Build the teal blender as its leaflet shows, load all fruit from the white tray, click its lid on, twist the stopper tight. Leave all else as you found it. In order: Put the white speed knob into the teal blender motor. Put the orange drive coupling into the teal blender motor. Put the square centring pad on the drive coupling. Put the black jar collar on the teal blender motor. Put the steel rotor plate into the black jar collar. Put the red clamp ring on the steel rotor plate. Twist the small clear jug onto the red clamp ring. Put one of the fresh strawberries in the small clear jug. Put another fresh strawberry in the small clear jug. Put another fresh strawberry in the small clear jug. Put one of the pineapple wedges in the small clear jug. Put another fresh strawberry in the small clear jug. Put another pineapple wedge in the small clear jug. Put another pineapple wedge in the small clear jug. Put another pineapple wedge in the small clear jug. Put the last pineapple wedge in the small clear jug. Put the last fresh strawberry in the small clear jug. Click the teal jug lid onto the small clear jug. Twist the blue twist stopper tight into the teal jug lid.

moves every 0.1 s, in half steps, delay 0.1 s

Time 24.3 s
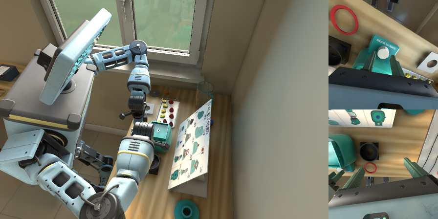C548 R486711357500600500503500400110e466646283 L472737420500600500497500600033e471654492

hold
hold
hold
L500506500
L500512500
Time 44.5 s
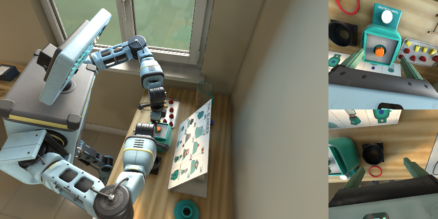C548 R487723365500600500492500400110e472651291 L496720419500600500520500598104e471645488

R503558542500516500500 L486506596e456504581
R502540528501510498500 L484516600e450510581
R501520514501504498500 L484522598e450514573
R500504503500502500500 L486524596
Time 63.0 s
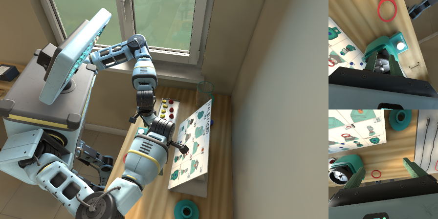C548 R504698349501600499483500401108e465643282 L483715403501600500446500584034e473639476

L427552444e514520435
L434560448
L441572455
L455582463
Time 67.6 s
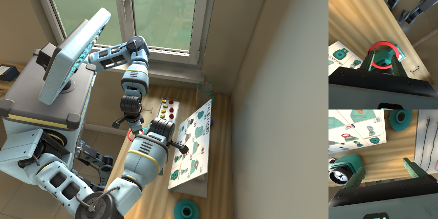C548 R504698349501600500483500401108e465643282 L472710394500600500459500591049e473636469

L581494562502508501500
L579512561500508500500e493518544
L571524556501508498500e494518537
L554524544501506498500e497520524
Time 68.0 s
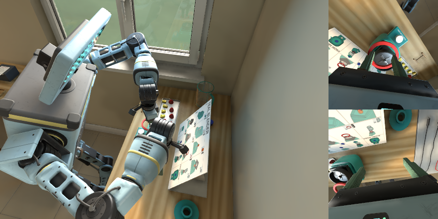C548 R504698349501600500483500401108e465643282 L489708408499600499465500594049e471638481

L536520529501504498500e498516517
L518510513e499506507
L505504504500502500500e500500500
Le500500500
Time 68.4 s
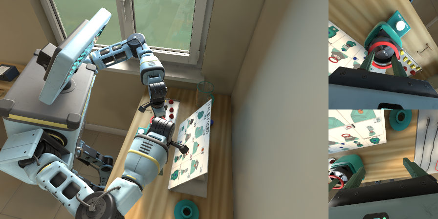C548 R504698349501600500483500401108e465643282 L497712415500600500468500595049e471642485

hold
hold
hold
hold
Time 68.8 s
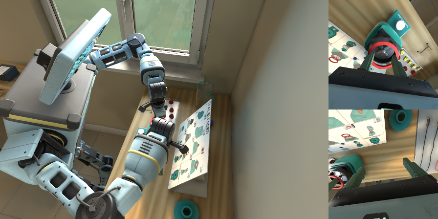C548 R504698349501600500483500401108e465643282 L497712415500600500469500595049e471642485

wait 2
L500510500
L498518499
L498522499
L500518500
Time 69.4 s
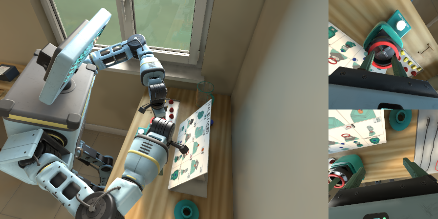C548 R504698349501600500483500401108e465643282 L497714415500600500469500595049e471643485

L500516500
L500512500
L500512500
L500512500
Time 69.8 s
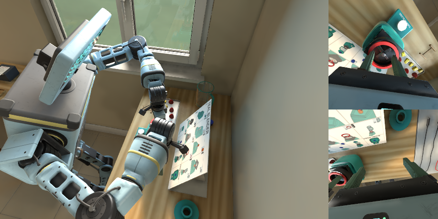C548 R504698349501600500483500401108e465643282 L497717415500600500469500595049e472645485

hold
hold
hold
L500512500
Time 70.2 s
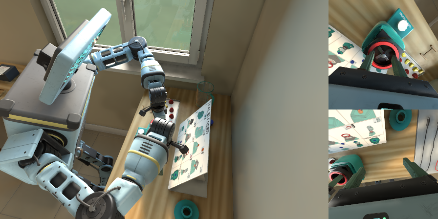C548 R504698349501600500483500401108e465643282 L497719415500600500469500595049e472646485

L500524500
L500526500
L501518498
L500510500
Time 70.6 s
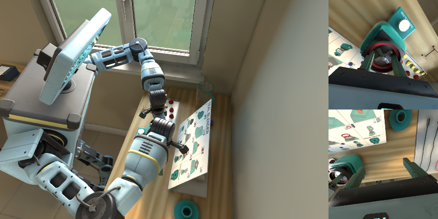C548 R504698349501600500483500401108e465643282 L497723415499600500469500595049e472648485

L500504500
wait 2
L500502500
L500500500500500500492e500492497
R500500500
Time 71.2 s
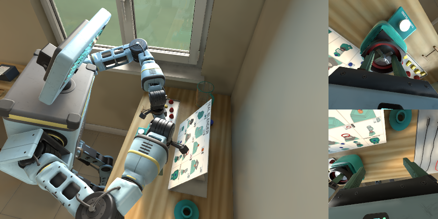C548 R504698349501600500483500401108e465643282 L497723415500600500468500595047e473648484

hold
hold
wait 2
L500476500
L500456503
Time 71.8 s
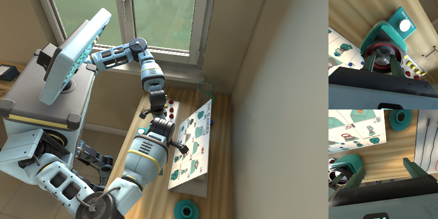C548 R504698349501600500483500401108e465643282 L497723415500600500469500595041e473647484

L505450512
L513458527502500501500
L531472553
L544484575e479494545
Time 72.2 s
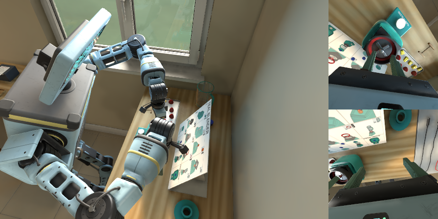C548 R504698349501600500483500401108e465643282 L499714418500600500469500595041e471643487

L549494590
L552500596
L552506598
L552506596
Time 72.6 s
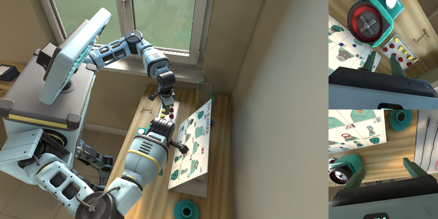C548 R504698349501600500483500401108e465643282 L509712436499600500468500595041e466644498

L552508593e482508530
L549510587e486506522
L539508568
L525508548
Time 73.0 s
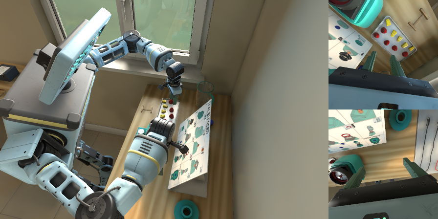C548 R504698349501600500483500401108e465643282 L520714457499600500469500595041e462647505

L514502523
L505502507
L500500500501500498500
hold
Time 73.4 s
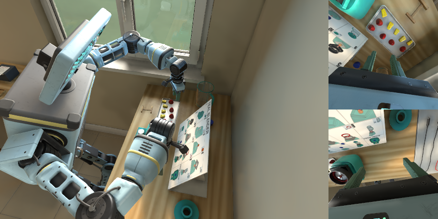C548 R504698349501600500483500401108e465643282 L523715463499600500469500595041e461648506

B501500500
B510501500
B525502501
B539503501
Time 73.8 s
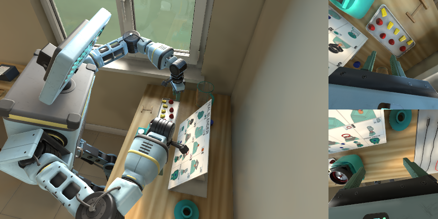C548 R505697349501600500483500401108e467643282 L524714463500600500469500595041e463648506

B548504501
B548504501
B540504501
B525502501
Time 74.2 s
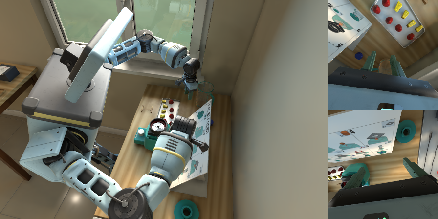C548 R526698352500600500483500401108e486643285 L544715466500600500468500595041e481648509

hold
R491496498501500498500
hold
hold
